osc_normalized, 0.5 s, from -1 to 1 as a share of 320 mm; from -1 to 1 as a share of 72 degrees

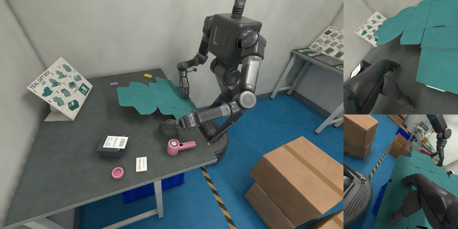R 255 -58 800, 1 3 -100, 18 98 3, 96, tips 15 -12 123, 21 106 124, 4 106 125, -13 108 121, -28 104 102. L 517 309 817, 8 -11 -99, -64 76 -13, 96, tips 18 15 122, 21 -106 124, 4 -107 125, -12 -107 122, -28 -104 102. Base. Camera 735 919 1569, -25 -69 -68, -94 33 2

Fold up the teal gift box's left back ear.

[0.001, 0.002, -0.009, 0.000, 0.000, 0.000, -1.00, 0.000, 0.000, 0.000, 0.000, 0.000, 0.000, 0.000, 0.000, 0.000, 0.000, 0.000, 0.000, 0.000, 0.000, 0.000, -0.001, 0.000, 0.001, 0.000, 0.000, 0.000, -0.87, -0.005, -0.007, 0.001, 0.000, 0.000, 0.000, 0.000, 0.000, 0.000, 0.000, 0.000, 0.000, 0.000, 0.000, 0.000, 0.000, 0.000, 0.000]
